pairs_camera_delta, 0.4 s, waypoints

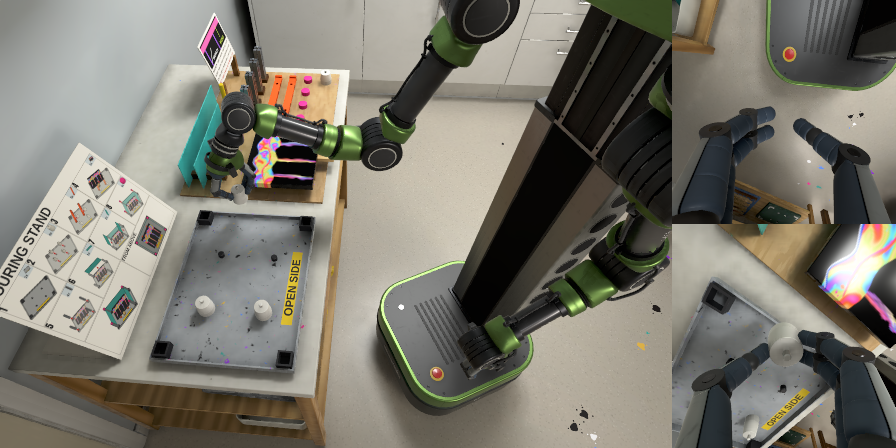R -255 -84 1086, 7 54 84, 79 -54 29, 27, tips 0 -22 144, 12 23 146, -12 21 146. L 378 385 1120, -2 59 81, 93 -29 24, 20, tips 0 19 145, 12 -18 146, -12 -18 146. Base. Camera 1748, -2 -58 -82

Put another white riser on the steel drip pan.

R: position x=-46 y=+108 z=-50 rotation rx=-0.4 ry=-1.7 rz=-1.9 grip=-14 thumb thumb_x=+0 thumb_y=+31 thumb_z=-15 index index_x=+0 index_y=-28 index_z=-11 middle middle_x=+0 middle_y=-26 middle_z=-12 | L: position x=+0 y=+0 z=+0 grip=-1 thumb thumb_x=+0 thumb_y=+0 thumb_z=+1 index index_x=+0 index_y=+0 index_z=+1 middle middle_x=+0 middle_y=+0 middle_z=+1 | base forward=+0 left=+0 turn_left=+0.0
